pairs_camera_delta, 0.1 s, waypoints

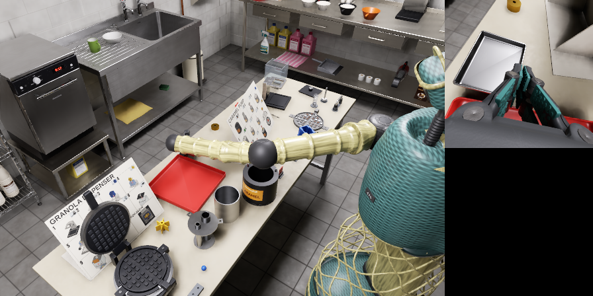R -136 10 1801, 38 14 91, 85 33 -40, 2. Base. Camera 2077, -1 -75 -66

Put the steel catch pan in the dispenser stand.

position x=+1 y=-50 z=-61 rotation rx=-0.9 ry=-5.0 rz=-3.7 grip=-2 | base forward=+0 left=+0 turn_left=-0.1
